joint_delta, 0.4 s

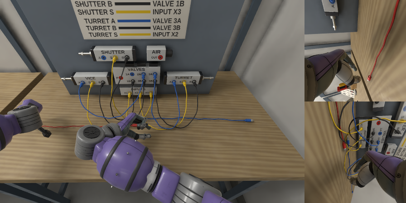R joints 56 -14 -63 77 -45 -115 20, 460 15 73, 4 -83 -56, 100 4 1, 10, tips 15 29 124, 15 65 125, 6 44 74, -10 40 66. L joints 77 68 -79 91 4 -65 39, 529 538 73, -1 83 -56, -100 -1 -1, 9, tips 15 -29 124, 15 -64 126, 6 -43 74, -10 -40 66. Torso joints 440. Base. Head 0 45. Camera 164 -3 526, 71 0 -70, 0 -100 0

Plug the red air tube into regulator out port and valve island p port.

R500501500502500500499499t501501500i500500500m500500500r500500500 L500500500502500498500501t500499501i500500500m500500500r500500500 B500550500
